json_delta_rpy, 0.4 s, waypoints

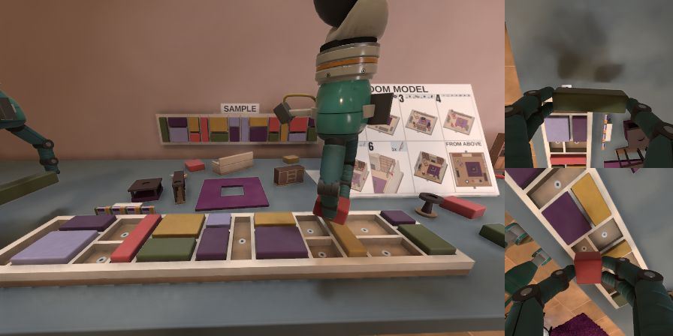R 397 -155 106, 0 -7 -100, 78 -63 4, 30, tips 0 -24 145, 12 23 146, -12 23 146. L 536 345 106, 2 0 -100, 99 -15 2, 95, tips 0 58 146, 12 -54 147, -12 -54 147. Base. Camera 197 -14 229, 93 -14 -33, -15 -99 0

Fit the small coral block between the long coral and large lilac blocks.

{"right": {"position": {"x": 17.2, "y": 147.9, "z": -2.6}, "rotation": {"roll": -1.9, "pitch": 1.4, "yaw": 13.7}, "grip": 0.13, "thumb": {"thumb_x": 0.0, "thumb_y": 14.6, "thumb_z": -4.4}, "index": {"index_x": 0.0, "index_y": -12.4, "index_z": -3.8}, "middle": {"middle_x": 0.0, "middle_y": -12.5, "middle_z": -3.8}}, "left": {"position": {"x": -0.3, "y": -0.3, "z": -1.2}, "rotation": {"roll": 0.0, "pitch": 0.1, "yaw": 0.0}, "grip": 0.64, "thumb": {"thumb_x": 0.0, "thumb_y": -17.0, "thumb_z": 0.6}, "index": {"index_x": 0.0, "index_y": 13.0, "index_z": 0.2}, "middle": {"middle_x": 0.0, "middle_y": 12.7, "middle_z": 0.3}}, "base": {"forward": 0.0, "left": -0.2, "turn_left": 0.0}}
